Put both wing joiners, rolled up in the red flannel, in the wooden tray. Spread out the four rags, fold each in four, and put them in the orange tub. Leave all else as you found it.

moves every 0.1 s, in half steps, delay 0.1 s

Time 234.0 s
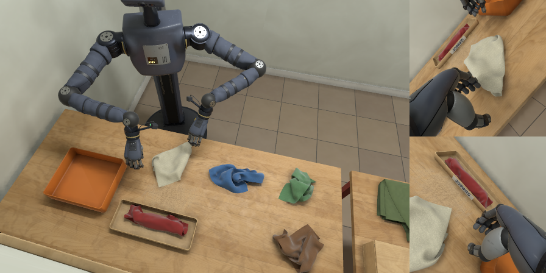C558 R422776384500600501498501400030t515525625i521569625m504570625r487570622l472573609e344721440 L485786425500600500553500585058t515490624i521417626m504417626r488416621l473414609e563731492

R557540467498534502500m500499500 L527482506500494498500
R551538467498534500500 L527482506
R547536468500532500500 L524482504500496500500
R542534470500530500500 L522484504500496500500
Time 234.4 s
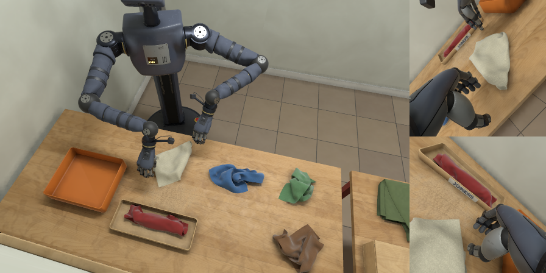C558 R435785376500600501473500404031t515524625i521570625m504570625r487570622l472573609e365727434 L491782426500600500550500587058t515490624i521417626m504417626r488416621l473414609e565728496

R538530475498526500500 L520486504500496500500
R528522481498520500500 L516490503500496500500
R521516486498514500500 L510492501
R509508493498508500500 L504496502
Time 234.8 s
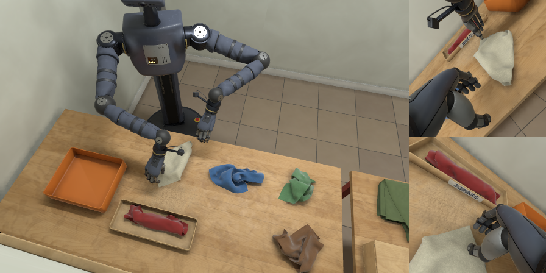C558 R442791371499600501456500410031t515524625i521570625m504569625r487570622l472573609e382731434 L495779426500600500547500588058t515490624i521417626m504417626r488416621l473414609e567726500

hold
hold
R500498500
R500500500
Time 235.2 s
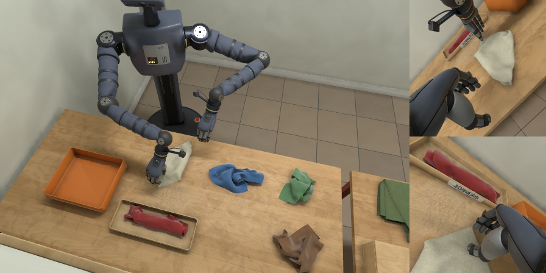C558 R443792371499600500454500411031t515524625i521570625m504569625r487570622l472573609e385731435 L495779426500600500547500588058t515490624i521417626m504417626r488416621l473414609e568725500

R502506500
R502512500
R502518498e506502501
R500524498500500498500 Le500490496
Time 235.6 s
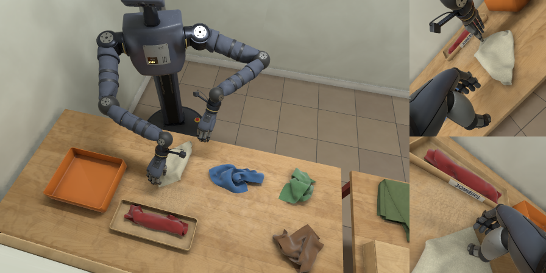C558 R443793371499600500454500411031t515524625i521570625m504569625r487570622l472573609e386732435 L495779426500600500547500588058t515490624i521417626m504417626r488416621l473414609e568725500

R500526498
R500526498
R502520498
R502512500
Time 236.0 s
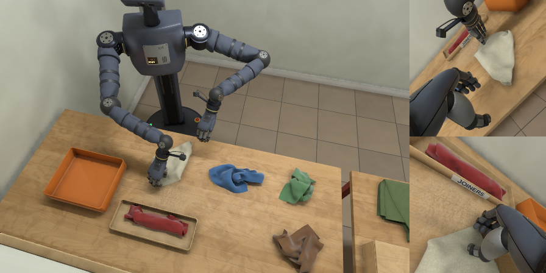C558 R443799370500600500454500411031t515524625i521570625m504569625r487570622l472573609e387734435 L495779426500600500547500588058t515490624i521417626m504417626r488416621l473414609e568724500

hold
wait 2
R500500500
R500502500
R500504500
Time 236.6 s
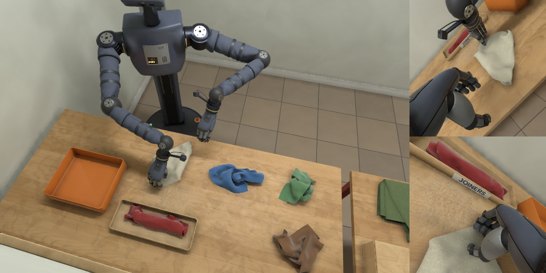C558 R443800370500600500454500411031t515524625i521570625m504569625r487570622l472573609e388734436 L495779426500600500547500588058t515490624i521417626m504417626r488416621l473414609e568724500

hold
R500502500
R500502500
R500504500
hold
Rm500501500
hold
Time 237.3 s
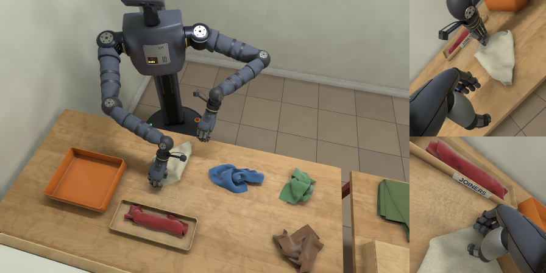C558 R443801370500600500454500411031t515524625i521570625m504570625r487570622l472573609e388735436 L495779426500600500547500588058t515490624i521417626m504417626r488416621l473414609e568724500

hold
Rt500506500i500495500m500496500r500495500l500495500
R500504502
R503506506t500506500i500495500m500496500r500495500l500495500
R503506506t500506500i500495500m500496500r500495500l500494500
R501504506i500495500m500496500r500495500l500494500
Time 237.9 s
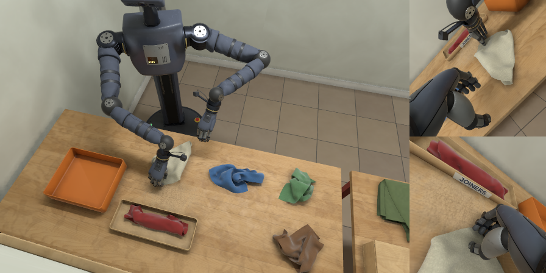C558 R444801371500600500455500411021t514529625i521565625m504566625r487565622l472567609e388735436 L495779426500600500547500588058t515490624i521417626m504417626r488416621l473414609e568724500

R501506506t500505500i500494500m500495500r500495500l500494500
R500506504t500506500i500494500m500495500r500495500l500494500
R503506506t500506500i500494500m500495500r500495500l500494500
R503506506t500506499i500494499m500495500r500494500l501494500
